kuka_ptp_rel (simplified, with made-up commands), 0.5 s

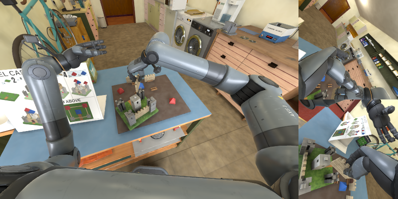R joints 72 38 -57 104 82 -64 -18, 546 95 230, 21 0 -98, -2 100 0, 3, tips 17 36 124, 24 56 124, 6 55 125, -14 43 56. L joints 11 22 24 132 70 -68 78, 548 240 394, 27 -96 3, -95 -26 15, 96, tips 17 13 122, 29 -106 123, 6 -107 125, -18 -107 121. Torso joints 775. Base. Head 3 52. Camera 126 5 591, 62 4 -78, 6 -100 0

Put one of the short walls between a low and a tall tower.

R: PTP_REL {A1 1.04, A2 -5.37, A3 -0.32, A4 1.58, A5 8.49, A6 -2.29, A7 -14.19}
R: GRIP(0.0)
